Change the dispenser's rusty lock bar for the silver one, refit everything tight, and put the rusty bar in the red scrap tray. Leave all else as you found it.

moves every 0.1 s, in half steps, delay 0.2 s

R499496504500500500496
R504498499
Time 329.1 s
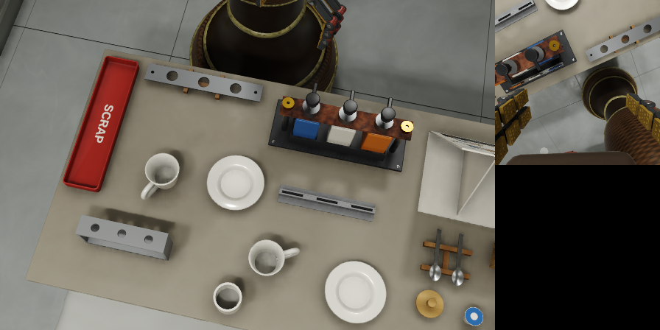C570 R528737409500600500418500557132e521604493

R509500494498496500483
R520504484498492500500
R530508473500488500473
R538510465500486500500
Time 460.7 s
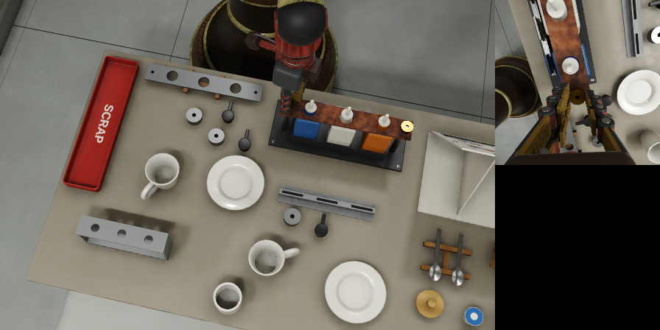C570 R528770386500600500472500404022e523625459

R499494504498382500500
R499494504498382500500
R500494502498382500500
R500494502500386502500
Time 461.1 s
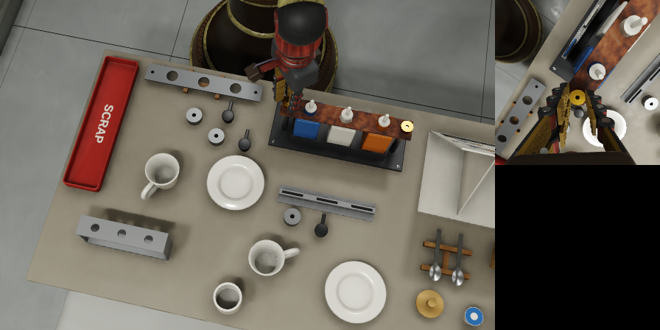C570 R528770386500600500553500415022e523625460

R500496502500408502500
R500496502500434500500
R500496502500464500500
hold
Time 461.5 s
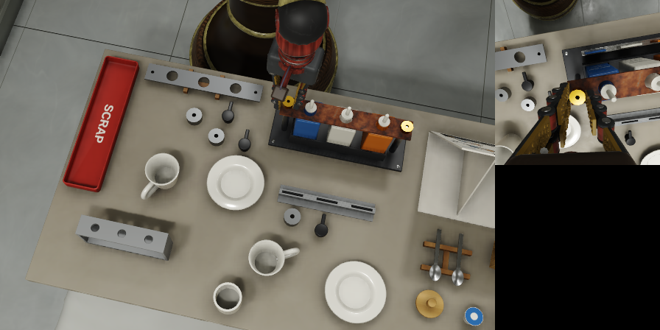C570 R528770386500600500596500472022e523625460

hold
R500486502
R500476502500504500500
R498464502500516500500
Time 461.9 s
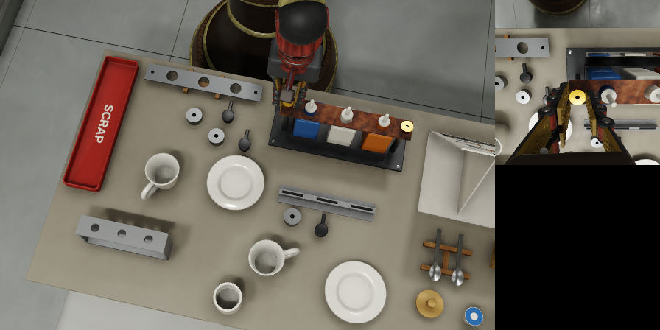C570 R528769386500600500598500482022e523625460

R491460502500532498500
R474470497500544498500
R455484491500554500500
R432494484500572500500
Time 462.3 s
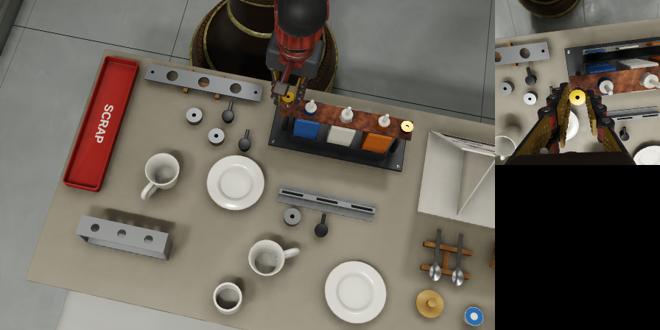C570 R527763386500600500595500467022e523622463

R413496478500588500500
R399498476500600500500
R393496474500608502500
R391496474500612502500
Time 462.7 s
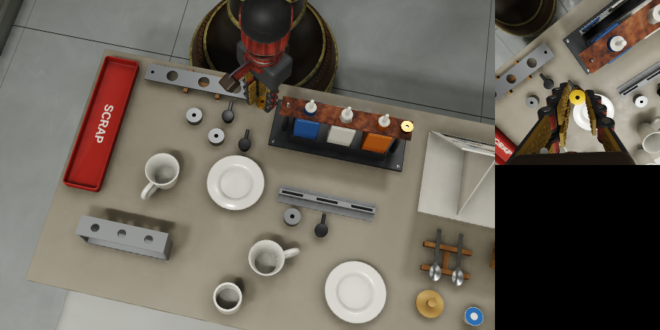C570 R512762382501600500564500423022e516623461

R395498475500612502500
R403508476500610502500
R416522479500610502500
R436542485500610502500
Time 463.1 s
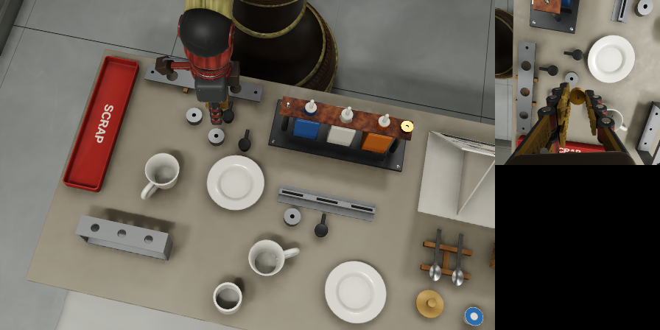C570 R490763375501600500489500401022e506627457

R453562489500612502500
R475582495500612502500
R490596500500610502500
R500598502498604502500
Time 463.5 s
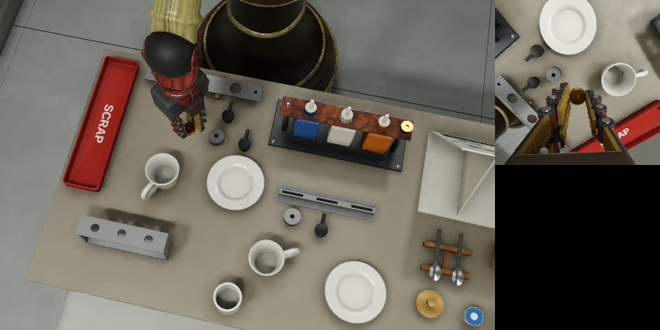C570 R477776372500600501415501447022e497637448

R503594505498594500500
R503576505498572500500
R501558504498548500500
R502538502498524500500
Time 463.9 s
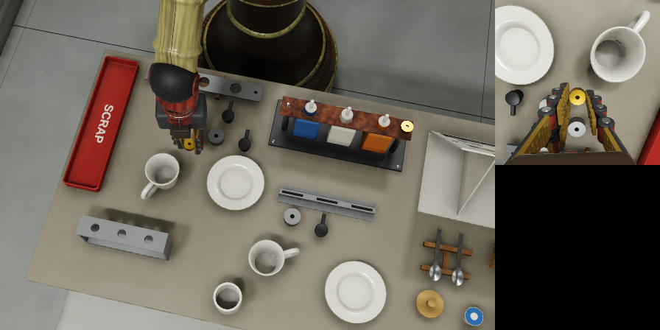C570 R477793372500600501400500506022e496646443

R502522502498508500514
R502508502500502500500
hold
hold
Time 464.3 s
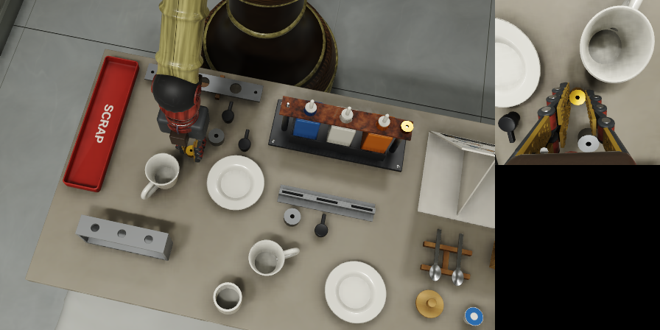C570 R477802372500600500402500522022e495653439

hold
hold
hold
hold
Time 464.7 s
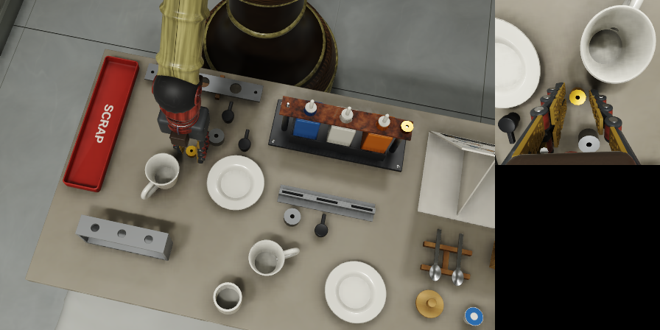C570 R477802372500600500402500522036e495653439

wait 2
R500488502
R500478502
R500458502500504500500
R499440504500512500500
R500418502500526500500
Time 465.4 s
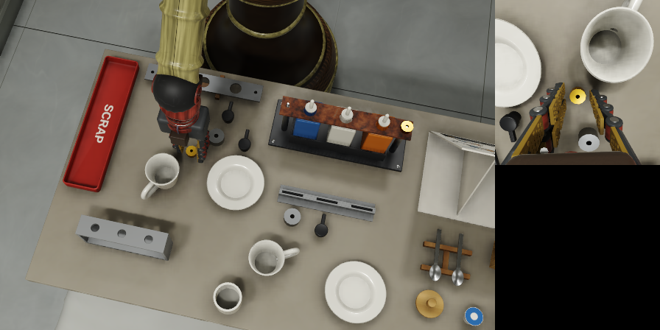C570 R477799372500600500402500522036e495650440

R501402504500536500500
R504388503500546500500
R509382504500552500500
R526392503500554500500
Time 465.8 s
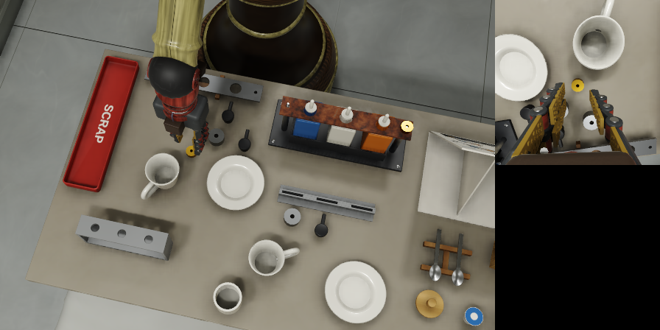C570 R477782372500600500409500541036e497638448

R548410504502554498500
R575438503502556498500
R596458501502556498500
R613480505502554500500
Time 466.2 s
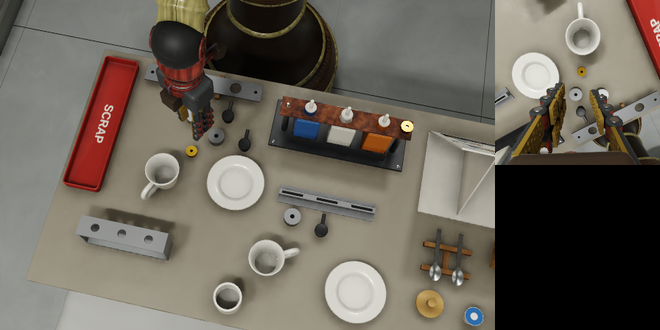C570 R482764372500600499427500569036e501630454

R622488504500552500500
R626496505500552498500
R626496503498552498500
R626496503498552498500
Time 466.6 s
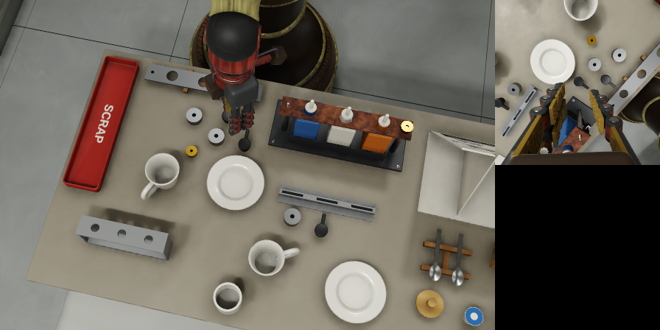C570 R508759372499600500463500593036e515626457

R626496505498552498500
R626496505500552498500
R626496505500550498500
R626496503498550498500
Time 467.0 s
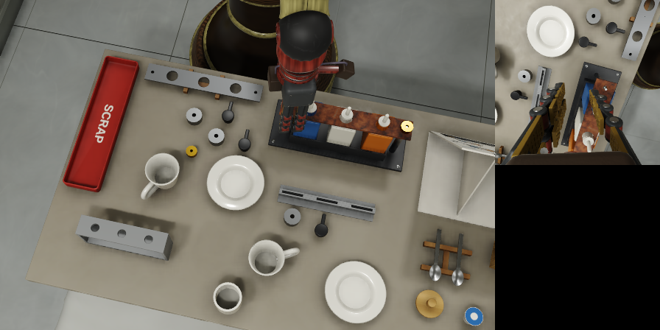C570 R531758372499600500496500600036e524626457

R624496503498552498497
R624498505500552498500
R620496504500550498500
R609498506500544498500
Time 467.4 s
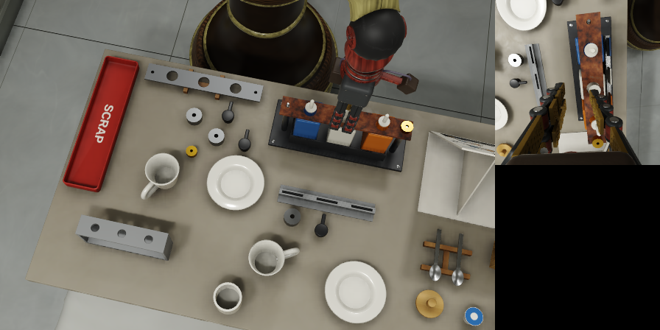C570 R557759373499600500532501595036e536628456

R595496505498540498500
R573500504498532498500
R553504502498526498500
R528522502500522498500
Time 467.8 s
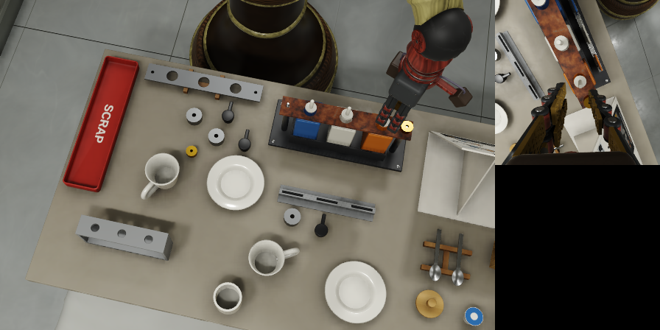C570 R580759373499600500561500579033e547631455

R512536502500520498500
R504542503500514498500
R502538502
R499528504498502500500
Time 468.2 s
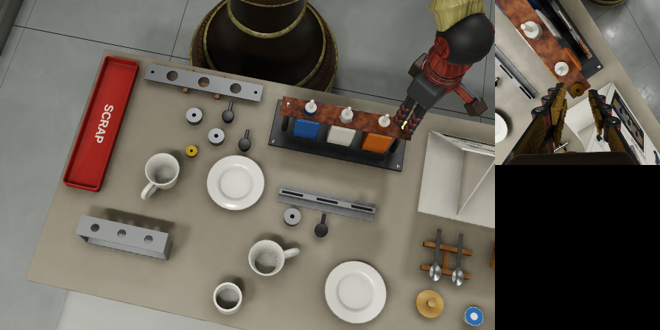C570 R588765373500600501574500567033e552636452

R499520504498500500476
R499508504
hold
hold
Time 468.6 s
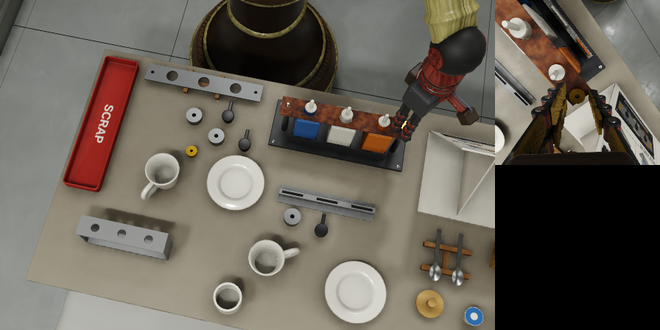C570 R588770373500600500575500566033e553638451

hold
hold
hold
hold
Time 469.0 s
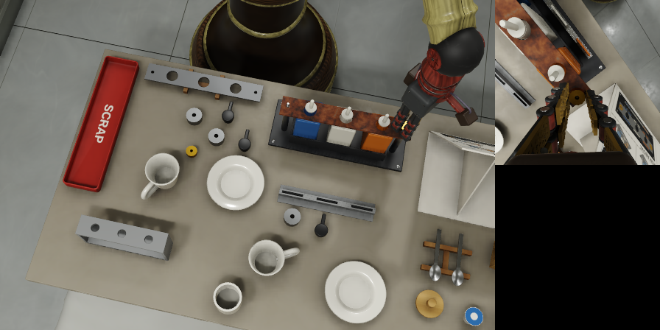C570 R588771373500600500575500566023e553639451

hold
hold
hold
hold
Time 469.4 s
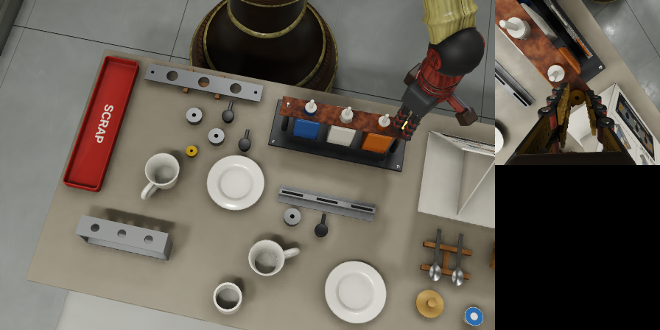C570 R588771373500600500575500566022e553639451

R500496502500468500500
R500496502500434500500
R500496502500404500500
R500496502500388500500
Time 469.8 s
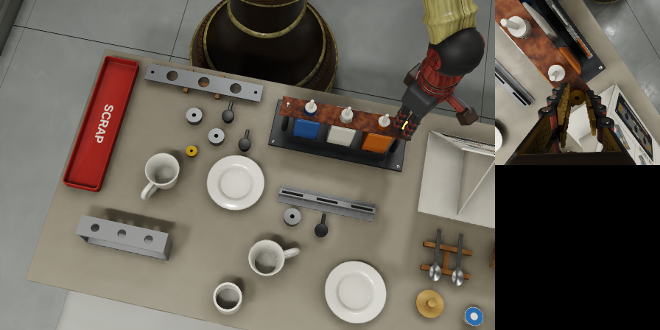C570 R588771373500600500570500571022e553639451

R500496502498380500500
R500496502498378500500
R500496502500378500500
R500496502500378500500
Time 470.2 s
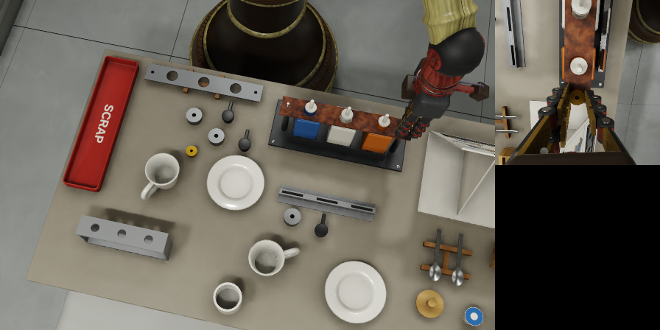C570 R588771373500600500502500600022e553639451

R500496502498378500500
R500496502498378500500
R500496502500378500500
R500496502500378500500
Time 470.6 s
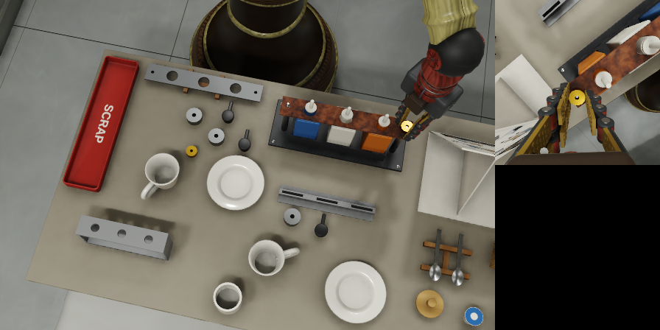C570 R587771373500600500425500566022e553639451

R500496502500378500500
R499496504500378500500
R499496504500378500500
R499496504500378500500
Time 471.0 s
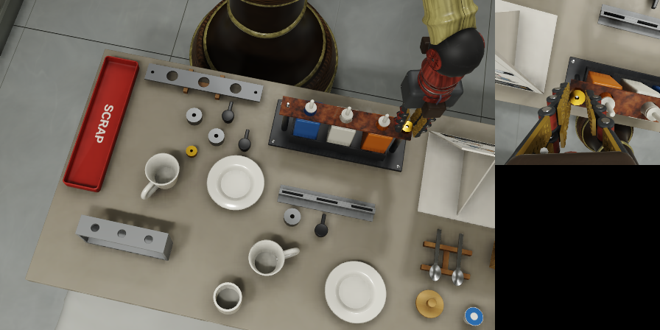C570 R588771373500600500404500473022e553639451

R499496504500378500500
R499496504500378500500
R499496504500378500500
R499496504500378500500
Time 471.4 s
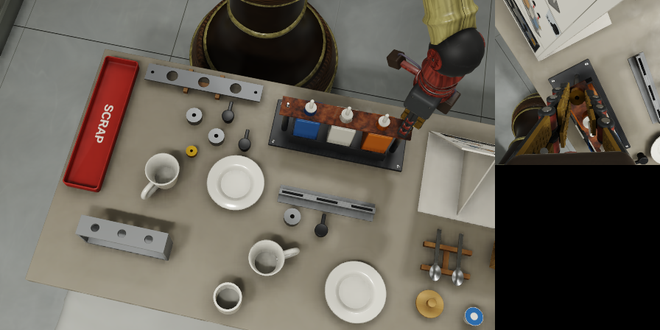C570 R588771373500600500449500414022e553639451

R499496504500376500500
R499496504500376500500
R499496504500378500500
R499496504500378500500
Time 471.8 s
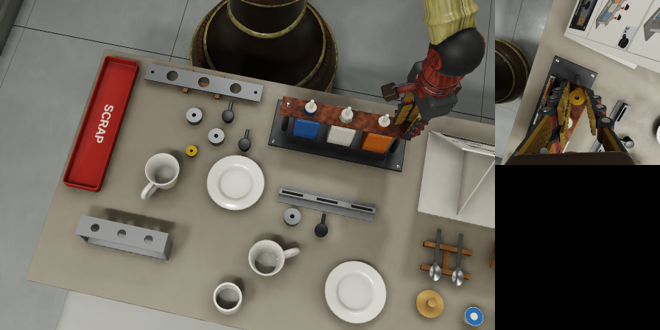C570 R588771373500600500544500410022e553639451

R499496504500378500500
R499496504500382500500
R499496504500404500500
R499496504500432500510
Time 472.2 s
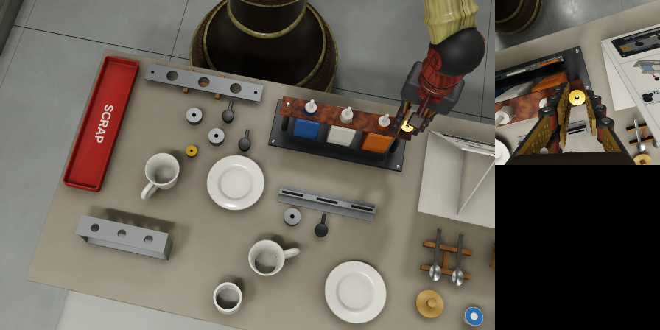C570 R588771373500600500594500466022e553639451

R499496504500464500508
hold
hold
hold
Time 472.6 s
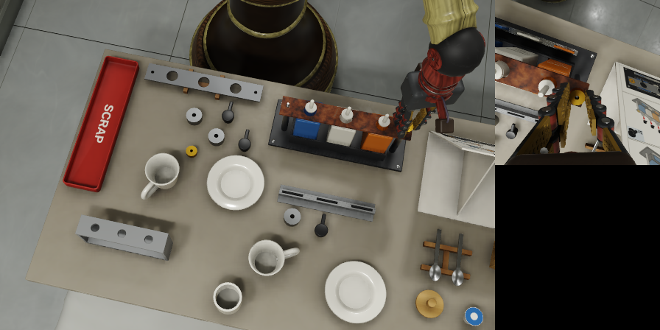C570 R588771373500600500598500518021e553639451

R500496502
R500496502500506500500
R500496502500532500500
R500496502498562500500
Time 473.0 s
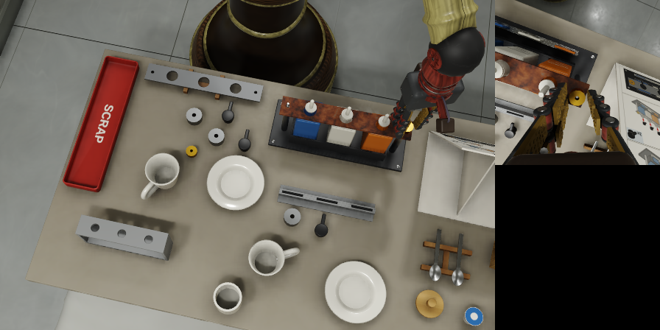C570 R588771373500600500598500518030e553639451

R500496502498590500500
R500496502500608500500
R500496502500616500500
R500496502500618500500
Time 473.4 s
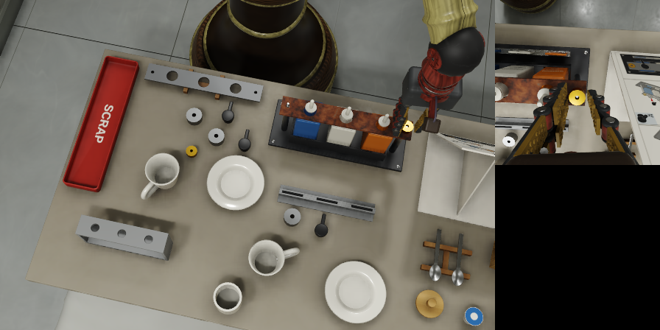C570 R588771373500600500598500478030e553639451

R499496504500618500500
R498494502500618500500
R498496502500620500500
R498496502500620500500
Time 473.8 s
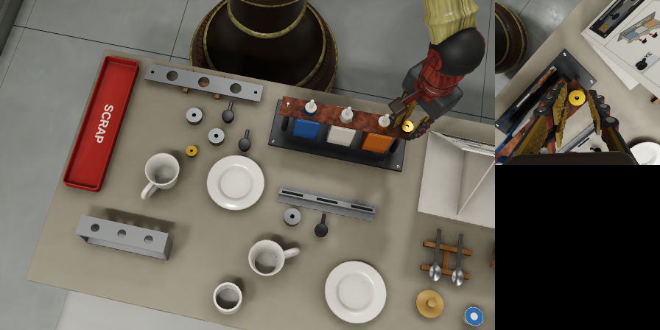C570 R588771373500600500539500408030e553639451

R499496504500618500500
R499496504500618500500
R499496504500618500500
R499496504500618500500
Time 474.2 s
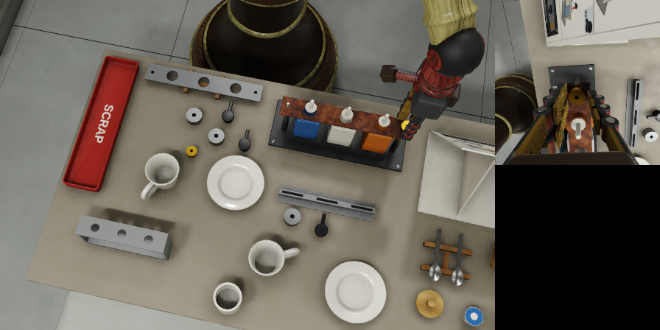C570 R588771373500600500466500406030e553639451

R499496504500618500500
R499496504500618500500
R499496504500620500500
R499496504498620500500
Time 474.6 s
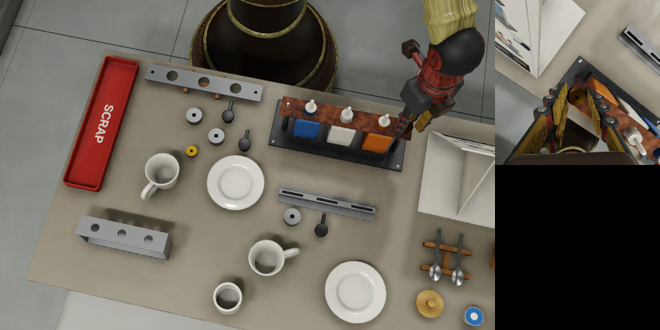C570 R588771373500600500407500463030e553639451

R499496504498618500500
R499496504500618500500
R500496502500618498500
R500496502500618500500
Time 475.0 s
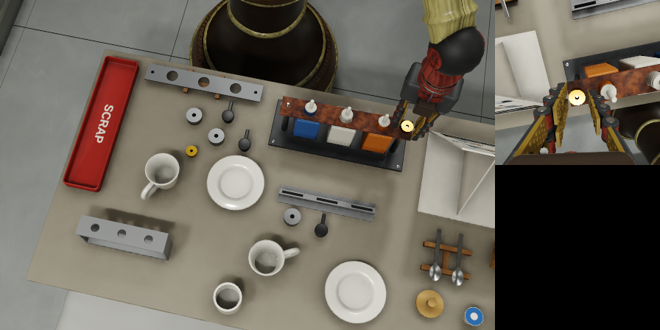C570 R588771373500600500411500546030e553639451

R499496504500618500500
R501496504500614500500
R501496504498594500500
R499496504498566500487
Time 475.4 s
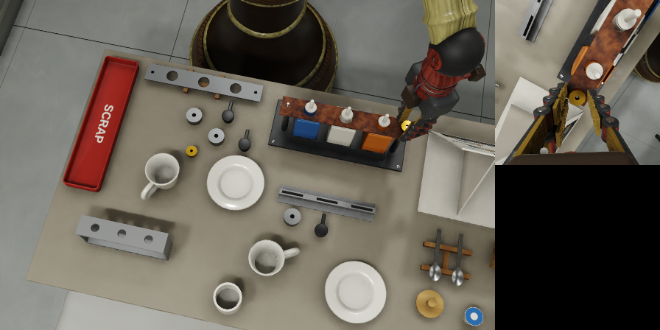C570 R588771373500600500486500599030e553639451

R499496504500534500500
hold
hold
R500496502
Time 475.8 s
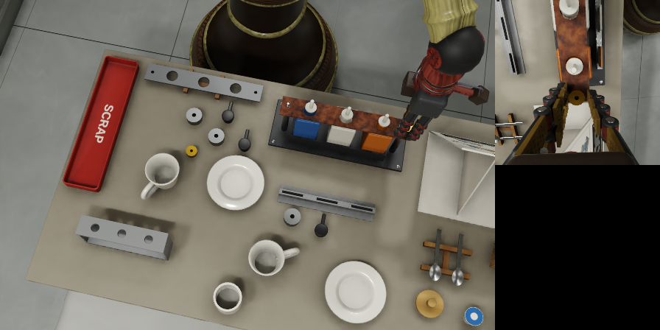C570 R588771373500600500526500597030e553639451

R499496504500500500500
Re507496485
hold
hold
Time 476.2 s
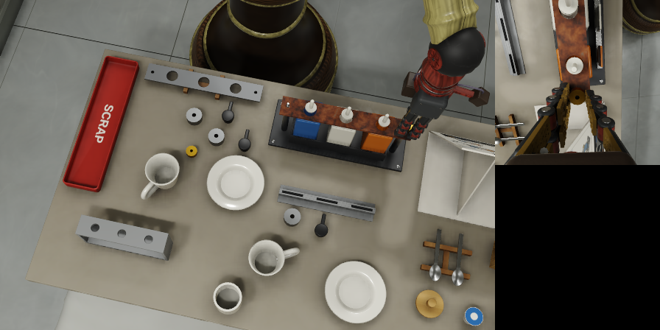C570 R588771373500600500526500596022e553639451

hold
R499496504500470500500
R499496504500436500500
R499494504500408500500
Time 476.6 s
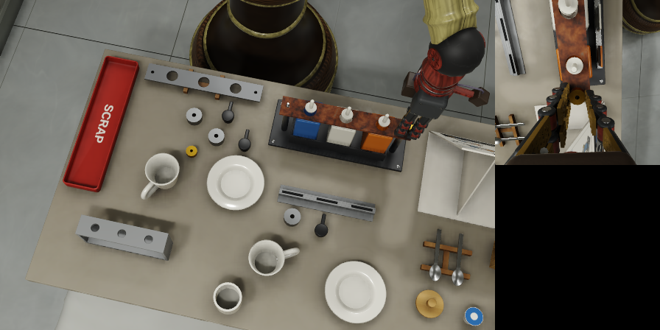C570 R588771373500600500526500597022e553638451

R499494504500392500500
R499494504500382500500
R499496504500380500500
R499494504500382500500
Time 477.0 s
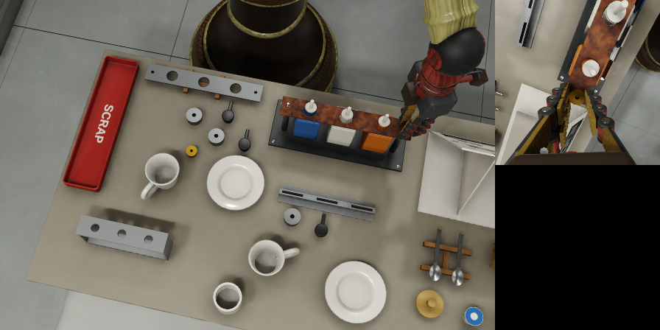C570 R588771373500600500468500595022e553638451

R499494504500382500500
R499494504500382500500
R499494504500382500500
R499494504500382500500
